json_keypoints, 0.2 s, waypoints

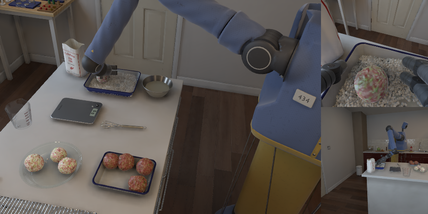R 29 -1085 977, -63 -53 -56, -64 77 0, 98, tips 0 -61 176, 15 60 178, -15 60 178. Base. Camera 1088 -60 1890, -67 -40 -62, -55 83 6
{"arm": {"points": [104.9, -1020.8, 1044.6, 66.7, -1130.0, 977.3, -9.2, -1039.3, 977.1], "thumb": [0.0, -61.2, 176.4], "index": [15.2, 59.6, 178.2], "middle": [-15.2, 59.5, 178.1]}, "base": [0.0, 0.0, 0.000]}

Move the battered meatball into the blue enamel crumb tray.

{"arm": {"points": [104.9, -1020.9, 1044.6, 66.7, -1130.0, 977.3, -9.2, -1039.2, 977.2], "thumb": [0.0, -60.7, 176.6], "index": [15.2, 59.1, 178.5], "middle": [-15.2, 59.8, 178.1]}}
